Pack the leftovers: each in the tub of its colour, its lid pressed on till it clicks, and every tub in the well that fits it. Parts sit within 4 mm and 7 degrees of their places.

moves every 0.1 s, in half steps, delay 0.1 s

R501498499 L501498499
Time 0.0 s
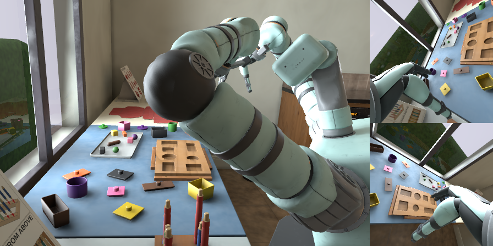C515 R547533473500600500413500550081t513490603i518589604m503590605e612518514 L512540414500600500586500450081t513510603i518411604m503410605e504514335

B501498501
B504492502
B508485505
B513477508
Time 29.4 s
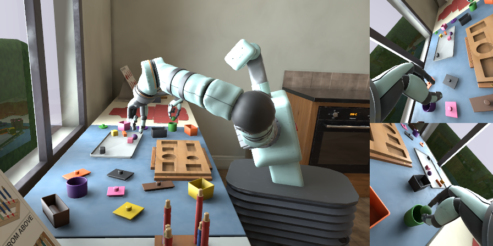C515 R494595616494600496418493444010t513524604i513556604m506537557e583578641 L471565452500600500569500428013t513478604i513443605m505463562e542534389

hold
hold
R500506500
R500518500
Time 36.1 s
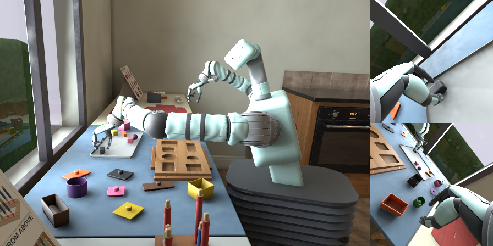C515 R521572619499600500403499477018t513518604i512561605m506536562e608558643 L423608522500600500596500527020t513484604i513438605m505463562e487564464

hold
hold
Lt500497500i500504500
Lt500495500i500506500
hold
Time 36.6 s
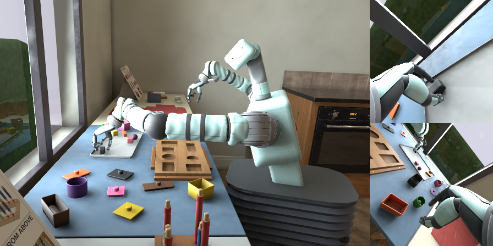C515 R521572619499600500403499477018t513518604i512561605m506536562e608558643 L423609521500600500596500527020t513483604i512438605m505463562e487564464

Lt499496500i500504500
Lt500498500i501504499
Lt500497499i501505499m500500498
Lt500496499m500500497
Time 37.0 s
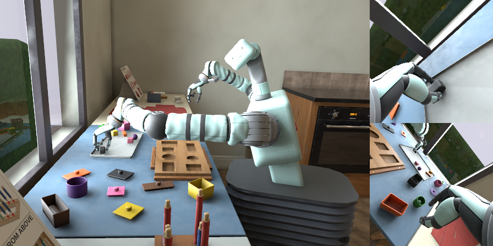C515 R521572619499600500403499477018t513518604i512561605m506536562e608558643 L423609521500600500596500527013t513479604i513444605m505463562e487564464

hold
Lm500500497
hold
hold
L506478503500502500500m500500499
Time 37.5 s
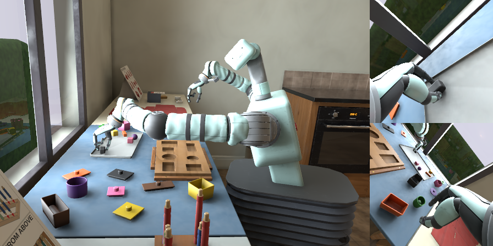C515 R521572619499600500403499477018t513518604i512561605m506536562e608558643 L423609521500600500596500527011t513478604i513445605m506463558e487564464

L511464508500506500500
L525468525500518500500
L541476544500532500500
L557482565500546500500
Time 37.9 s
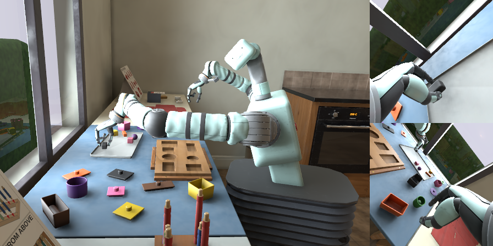C515 R521572619499600500403499477018t513518604i512561605m506536562e608558643 L426604525500600500598500520011t513478604i513445605m506463557e487562464

L569484581500556500500
L576482590500562500500e503500523
L579482593501564499500e504500530
L581482595501566499500
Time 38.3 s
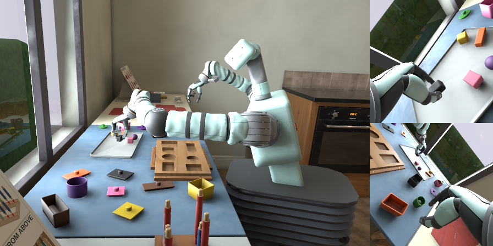C515 R521572619499600500403499477018t513518604i512561605m506536562e608558643 L440601542500600499598500479011t513477604i513445605m506463557e487562466

L582482596501568499500t502497500
L581482595501566499500
L581482595501566499500
L578482592501564499500
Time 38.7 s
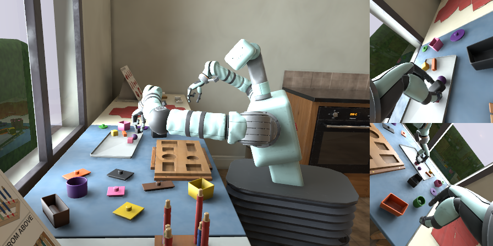C515 R521572619499600500403499477018t513518604i512561605m506536562e608557643 L457597564500600499576499435010t514477604i513445605m506463557e489563475

L572482586503558500500
L561486569503550500500t499497499i500504499
L548490554501540499500
L531502534500524500500
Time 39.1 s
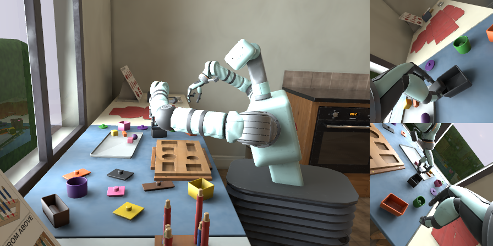C515 R521572620499600500403499477018t513518604i512561605m506536562e608557643 L473594583500600499540499408010t514477604i513446605m506463557e494564489

L517514517501512501500
L507510504503506500500
L503502497
hold
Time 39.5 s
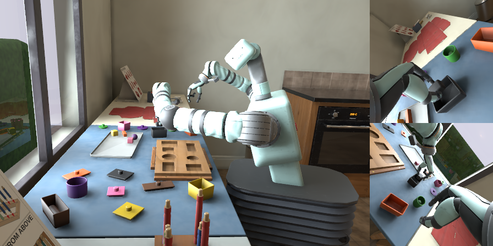C515 R521572619499600500403499477018t513518604i512561605m506536562e608557643 L477597588500600500528500404010t513477604i513446605m506463557e497566494

hold
L503504497500498500500i500502500
L503512497t500499500i500501500
L503516497i500501500
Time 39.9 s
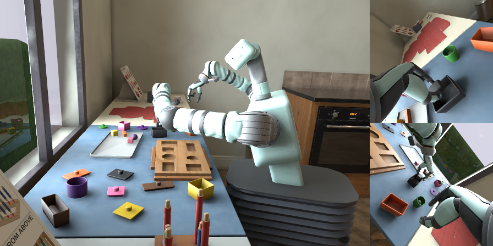C515 R521572619499600500403499477018t513518604i512561605m506536562e608557643 L477597588500600500528500404010t513477604i513446605m506463557e497566494

L501514496
L501506496t500499500
Li500501500
Lt500503500i500497500
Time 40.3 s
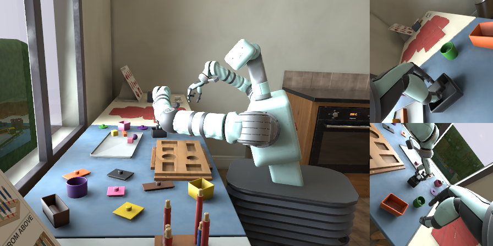C515 R521572619499600500403499477018t513518604i512561605m506536562e608557643 L477601588500600500528500404011t513478604i513445605m506463557e497568494

Lt500505500i500495500
Li500495499
Lt500502500i500497500m500500502
Lm500500503
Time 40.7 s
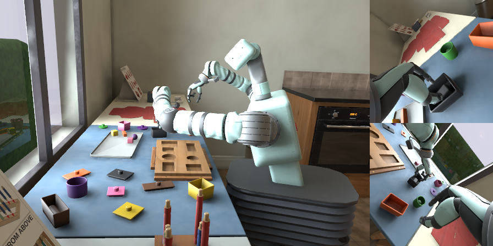C515 R521572619499600500403499477018t513518604i512561605m506536562e608557643 L477601588500600500528500404017t513482604i513441605m506463557e497568494

L503494497m500500504
L503482497
L501468496
L501462496m500500501
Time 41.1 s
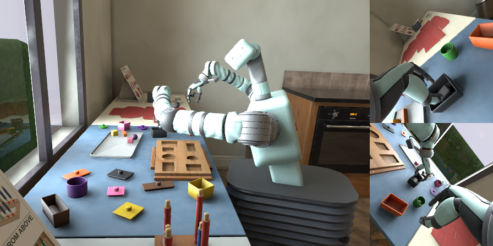C515 R521572619499600500403499477018t513518604i512561605m506536562e608557643 L477598588500600500528500404018t513482604i513440605m506463561e497566494

L501466499
L501480499
L503492497
hold
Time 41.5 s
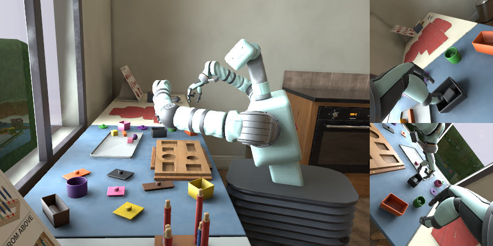C515 R521572619499600500403499477018t513518604i512561605m506536562e608557643 L477593588500600500528500404018t513482604i513440605m506463562e497564495

hold
Lt503498500i500497500m500500501
Lt524487498i500482499m499500512
Lt540469488i503460492m497476539
Lt540454474i507453484m498432537
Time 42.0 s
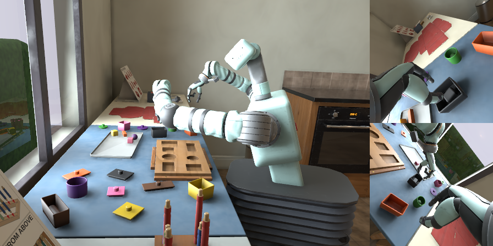C515 R521572619499600500403499477018t513518604i512561605m506536562e608557643 L477593588500600500528500404018t519480605i513435606m505464565e497564495

Lt518447463i508462481m499414513
Lt495455466i507479485m501433489
Lt490474480
Lt494492494i501499500m500492494
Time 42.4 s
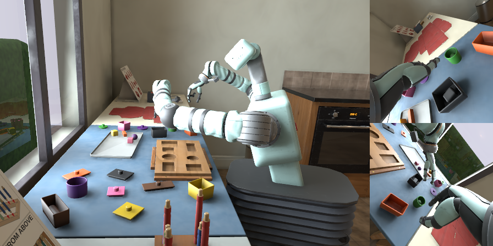C515 R521572619499600500403499477018t513518604i512561605m506536562e608557643 L477593588500600500528500404027t558424570i520386588m503384597e497564495

Lt497506506i496516513m499517510
Lt494518511i492544522m499558512
Lt484529510i493566518m501582485
Lt474537501i497559506m502565462
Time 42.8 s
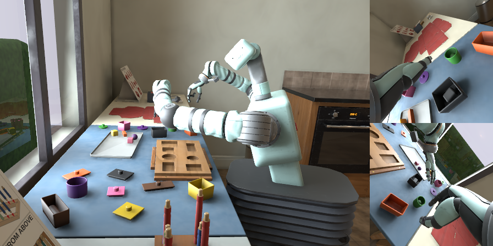C515 R521572619499600500403499477018t513518604i512561605m506536562e608557643 L477593588500600500528500404010t549421570i517400599m503398603e497564495

Lt475532495i501538498m502531461
Lt484521494i501515497m501507480
Lt492508496m501501493
Lt497503498i500503499
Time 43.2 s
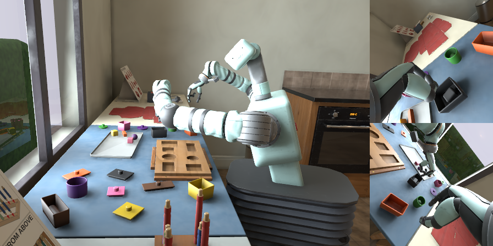C515 R521572619499600500403499477018t513518604i512561605m506536562e608557643 L477593588500600500528500404000t523459570i514456606m505463565e497564495

L500504489t499501499
L497516477t499501499
L496524470
L494524472
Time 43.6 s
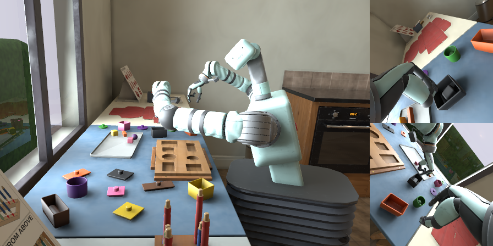C515 R521572619499600500403499477018t513518604i512561605m506536562e608557643 L477596585500600500528500404000t520463568i514460605m506463563e495567490

L497518477499500501500t499500500
hold
Lt499500500
hold
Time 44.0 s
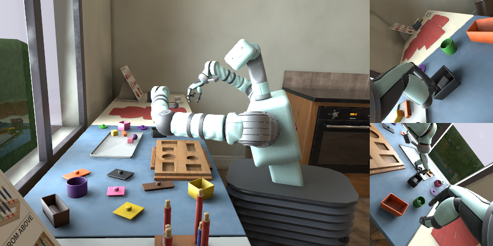C515 R521572619499600500403499477018t513518604i512561605m506536562e608557643 L476600582499600500529500404000t519463568i514460605m506463563e494569488

hold
L503506497i500499500
L503514497
L503516497
